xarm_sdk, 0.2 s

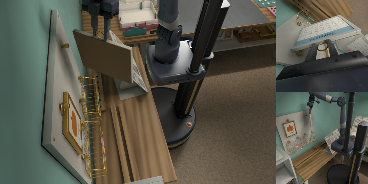R 415 256 670, 14 19 -97, -80 60 0, 35. Base. Camera 403 855 1136, -11 -57 -81, -98 20 0
arm.set_servo_cartesian([414.9, 256.1, 670.5, 180.0, 13.4, -127.0])
arm.set_gripper_position(271)
base.move(0.0, 0.0, 0.0)

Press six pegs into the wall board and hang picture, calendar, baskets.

arm.set_servo_cartesian([428.3, 251.1, 670.8, 180.0, 13.2, -136.0])
arm.set_gripper_position(1)
base.move(0.0, -0.2, 0.0)
